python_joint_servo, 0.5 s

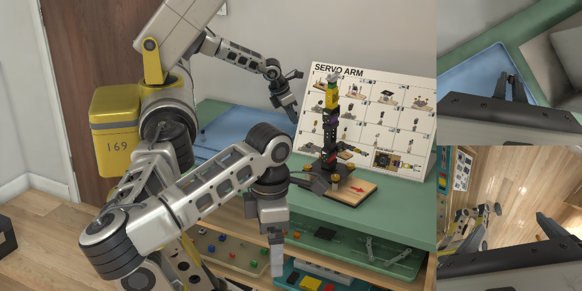R joints 97 110 -74 134 -76 108 -155, 220 -409 249, 0 0 -100, 0 -100 0, 110. L joints 103 79 -131 84 -91 41 17, 459 530 49, 37 6 -93, 17 -99 0, 13. Torso joints 415. Base. Camera 94 -1193 876, 5 88 -46, 99 -9 -6
right.servo_j([1.698, 1.923, -1.292, 2.333, -1.320, 1.886, -2.698])
right.gripper.move(0.110)
left.servo_j([1.804, 1.375, -2.285, 1.472, -1.593, 0.720, 0.303])
left.gripper.move(0.013)
torso.move(0.415)
base.move(0.000, 0.000, 0.000)

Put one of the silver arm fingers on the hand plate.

left.servo_j([2.018, 1.482, -2.089, 1.563, -1.628, 1.125, 0.264])
left.gripper.move(0.000)
